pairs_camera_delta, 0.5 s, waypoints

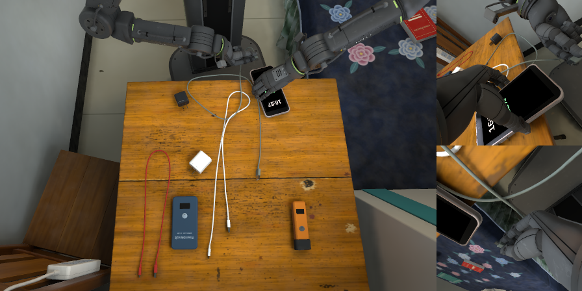R 112 -288 1046, 97 -14 17, -13 25 96, 1, tips 11 33 105, 20 45 106, 6 48 105, -9 36 47, -18 35 42. L 153 -180 995, -2 26 97, 96 -26 9, 73, tips 14 4 105, 17 -81 105, 3 -82 106, -11 -82 103, -23 -74 92. Base. Camera 1551, 0 -34 -94

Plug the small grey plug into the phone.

R: position x=+0 y=+1 z=+0 rotation rx=-0.8 ry=-0.2 rz=+0.1 grip=-1 thumb thumb_x=+4 thumb_y=+20 thumb_z=-8 index index_x=-1 index_y=-10 index_z=-4 middle middle_x=-1 middle_y=-6 middle_z=-3 ring ring_x=+0 ring_y=+0 ring_z=+0 little little_x=+0 little_y=+0 little_z=+0 | L: position x=+0 y=+0 z=+7 rotation rx=+0.1 ry=+0.1 rz=+0.1 grip=-15 thumb thumb_x=+1 thumb_y=-45 thumb_z=-4 index index_x=+0 index_y=+26 index_z=-1 middle middle_x=+0 middle_y=+14 middle_z=-1 ring ring_x=+0 ring_y=+5 ring_z=+1 little little_x=+0 little_y=+0 little_z=+0 | base forward=+0 left=+0 turn_left=+0.0
